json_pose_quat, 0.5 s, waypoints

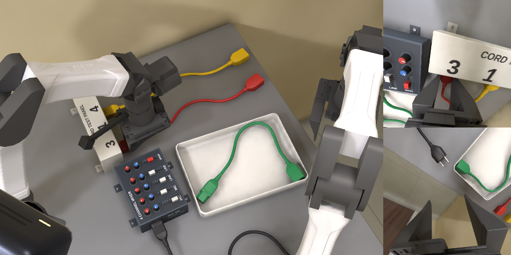R 400 -292 118, -1 2 -100, -3 100 2, 75. L 300 136 30, 2 -3 -100, 68 73 -1, 25. Camera -198 -225 1120, 46 19 -87, 33 -94 -3
{"right": {"position": [0.400, -0.292, 0.118], "rotation": [0.006, 0.014, -1.000, -0.010], "gripper": 0.075}, "left": {"position": [0.300, 0.136, 0.030], "rotation": [0.013, 0.366, 0.930, -0.009], "gripper": 0.025}}

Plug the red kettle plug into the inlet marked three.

{"left": {"position": [0.297, 0.135, 0.030], "rotation": [0.013, 0.404, 0.915, -0.009], "gripper": 0.015}}
